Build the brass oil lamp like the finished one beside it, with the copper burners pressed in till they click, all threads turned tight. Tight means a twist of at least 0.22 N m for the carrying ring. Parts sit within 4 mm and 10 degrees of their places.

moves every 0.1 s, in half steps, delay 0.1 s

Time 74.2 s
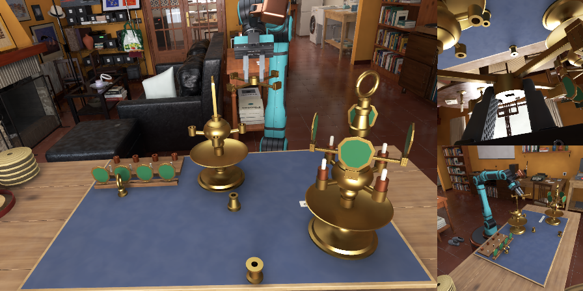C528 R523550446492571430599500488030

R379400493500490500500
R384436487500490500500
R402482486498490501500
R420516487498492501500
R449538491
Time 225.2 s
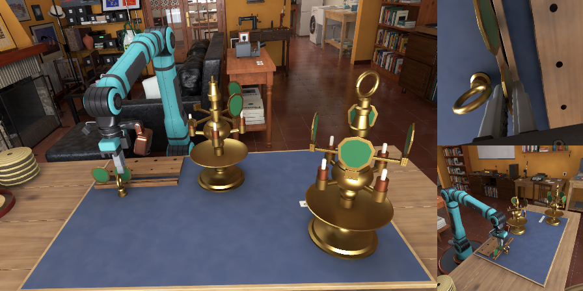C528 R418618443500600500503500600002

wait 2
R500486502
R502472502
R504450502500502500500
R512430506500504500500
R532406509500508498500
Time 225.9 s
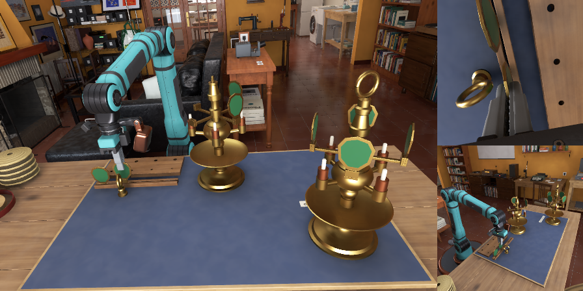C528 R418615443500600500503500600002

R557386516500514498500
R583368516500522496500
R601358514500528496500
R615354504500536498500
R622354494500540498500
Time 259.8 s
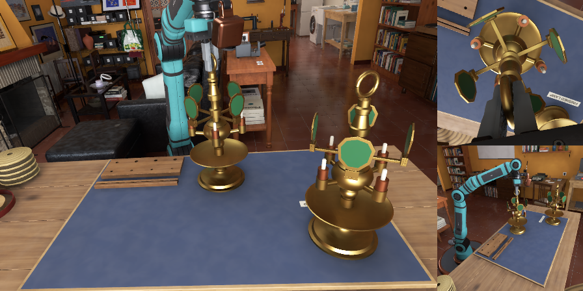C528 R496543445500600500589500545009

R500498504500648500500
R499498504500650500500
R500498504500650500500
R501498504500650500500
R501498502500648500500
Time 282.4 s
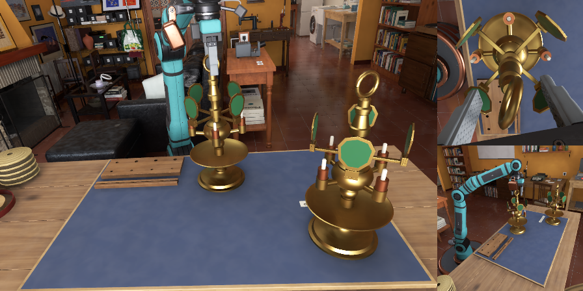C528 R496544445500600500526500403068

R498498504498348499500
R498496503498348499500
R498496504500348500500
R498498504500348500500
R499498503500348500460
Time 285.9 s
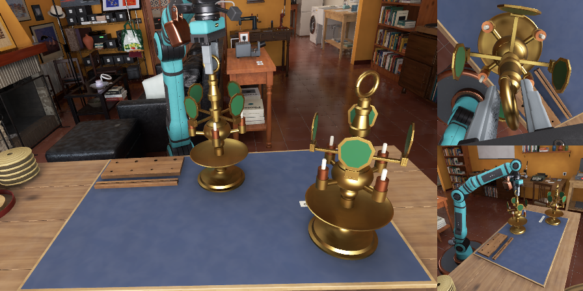C528 R496544445500600500458500409025

R498496505500376500500
R497496505500358500500
R498496504500350500500
R498496504498348500500
R499498504498348499500
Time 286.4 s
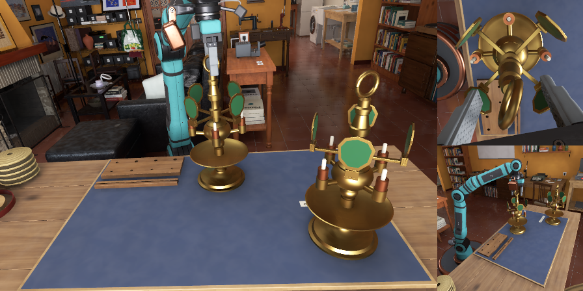C528 R496544445500600501526500403068

R498498504498348499500
R498498503500348500500
R498498501500348500500
R499496503500348500500
R499496503500348500460
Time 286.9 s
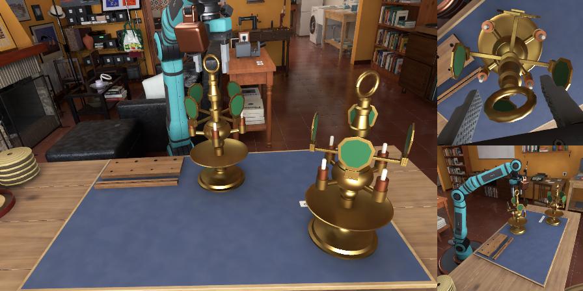C528 R496544445500600500595500468068

R499496504500348500460
R498498504500348500460
R497498503500348500500
R498498504500362500500
R498496503500434500500
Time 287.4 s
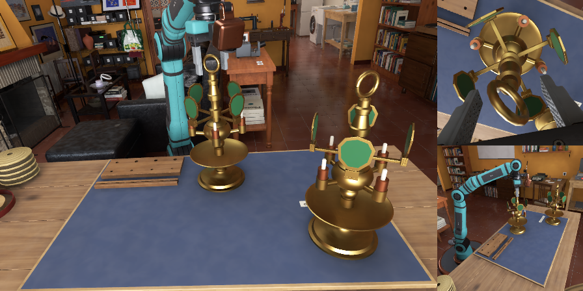C528 R497544445500600500579500561068

R499498501500520500460
R498498501500592500468
R500498503500632500500
R498498504499646499500
R499498504498650499500
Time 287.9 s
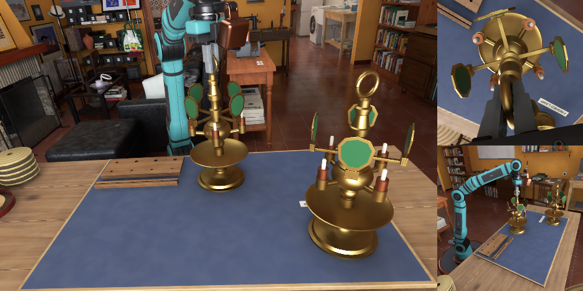C528 R496544445500600500580500559009

R498498504498652499500
R499498504498646499500
R500498504498610500500
hold
hold
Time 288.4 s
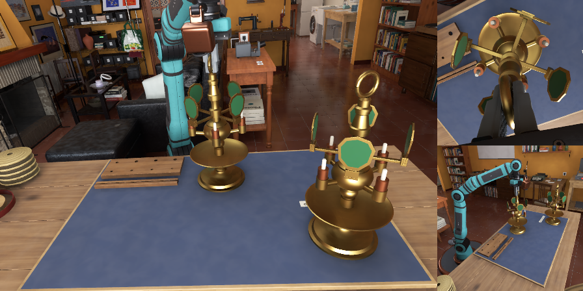C528 R496544445500600501598500478009

hold
R499498503498504501500
hold
hold
R499498503498524501506
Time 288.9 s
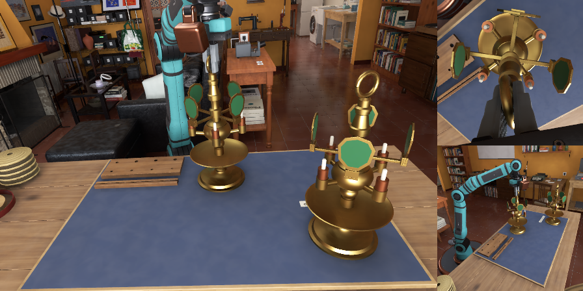C528 R496544445500600501591500459009

R500498504498548501500
R500498504498570501500
R500498504498580501500
R499498503498584501500
R500498503500582500500
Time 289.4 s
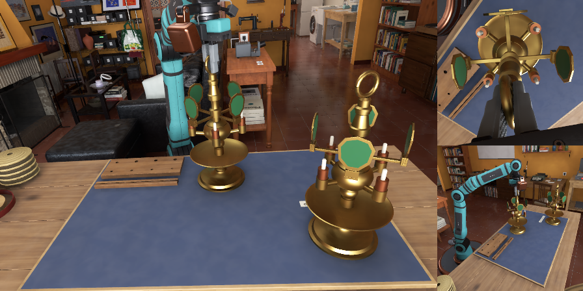C528 R496544445500600500576500435009

R500498503500562500500
hold
hold
hold
hold
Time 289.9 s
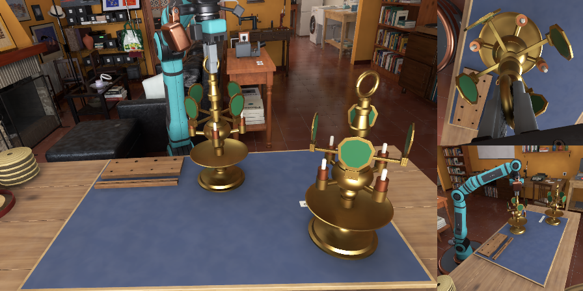C528 R496544445500600500548500412009

hold
R501498503500526500500
R501498503500548500500
R501498503500570500500
R501498503500574500500
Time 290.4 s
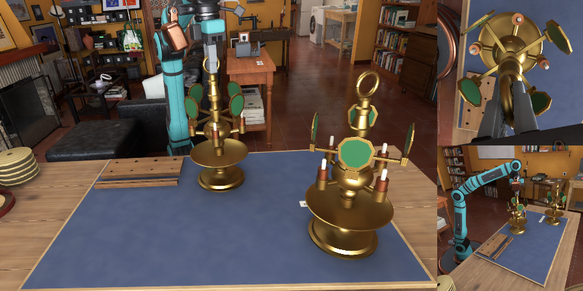C528 R496544445500600500536500407009

R501498503500558500500
hold
hold
hold
hold
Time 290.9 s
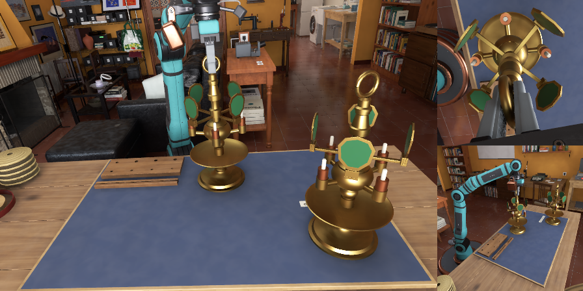C528 R496544445500600500509500400010

R500498502500504500506
hold
hold
R500498502500526500500
R500498502500548500500
R500498502500570500500
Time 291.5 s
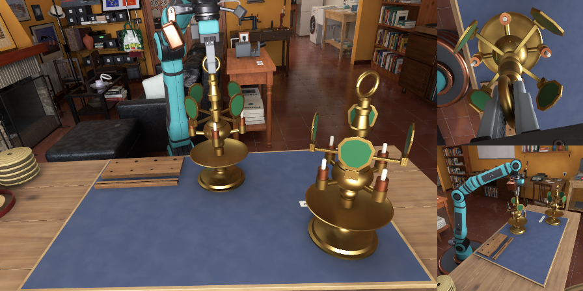C528 R496544445500600500506500400011

R500496502500576500500
R500496502500560500500
R498496502500538500506
hold
hold
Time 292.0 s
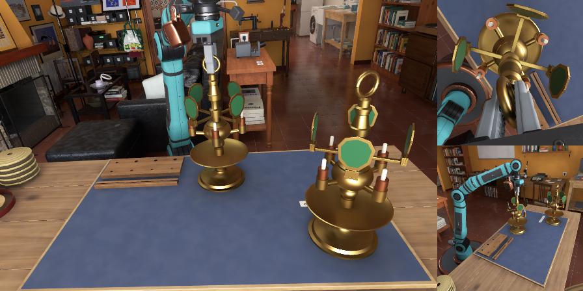C528 R496544445500600500469500405012

R499496503500506500506
hold
hold
hold
R499496503500502500540
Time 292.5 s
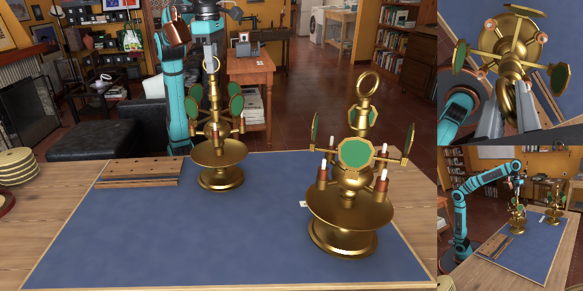C528 R496544445500600500466500406013

R499496503500502500540
R499498503500502500530
hold
hold
hold
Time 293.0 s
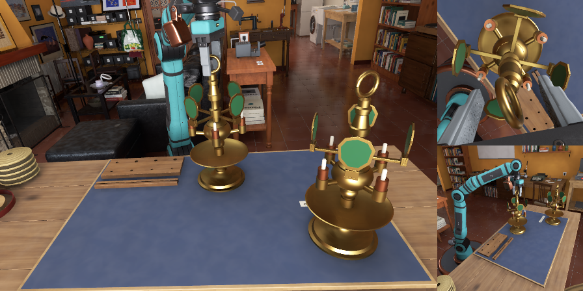C528 R497544445500600500465500406064

R493496505
R484494508
R465490515
R443486525
R431484532498500501540
R427484538498500501540
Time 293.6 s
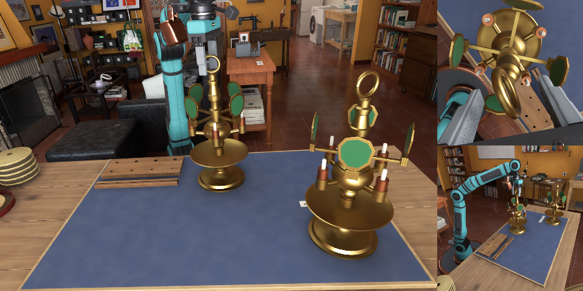C528 R493544446500600500465500406064

R426486547498500501538
R423488561
R418488573500500500500
R419488580
R428490571
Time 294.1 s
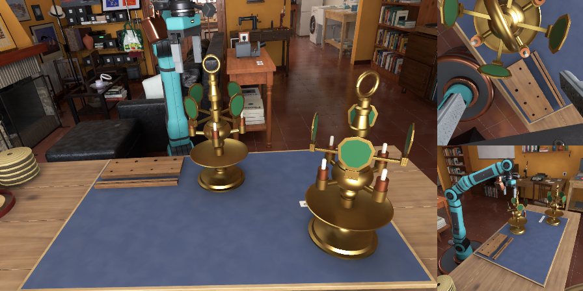C528 R479542455500600500465500406110

R444494557
R463496537
R479496523
hold
hold
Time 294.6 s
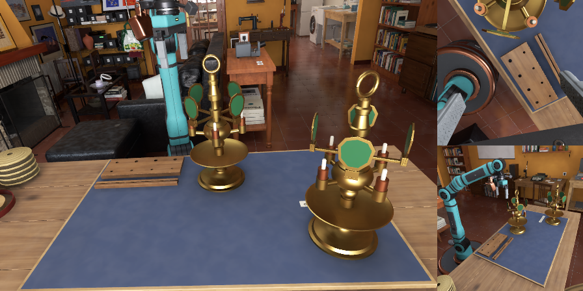C528 R469541465500600500465500406110

hold
hold
hold
R499498503
hold
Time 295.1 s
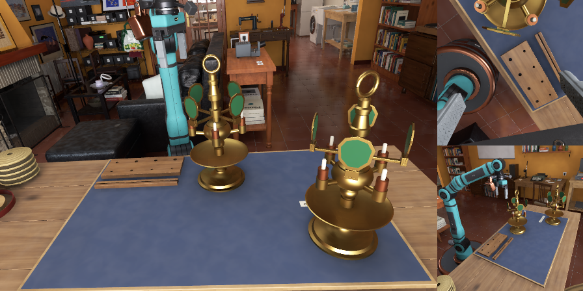C528 R469541465500600500465500406110

hold
hold
hold
hold
hold
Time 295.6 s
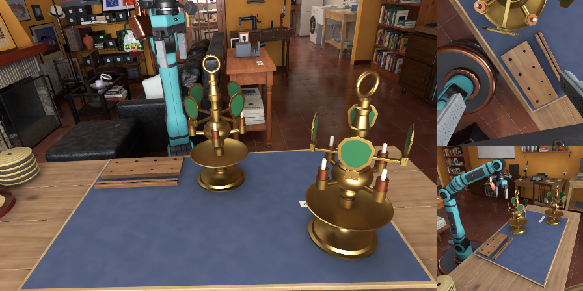C528 R469541465500600500465500406110

done
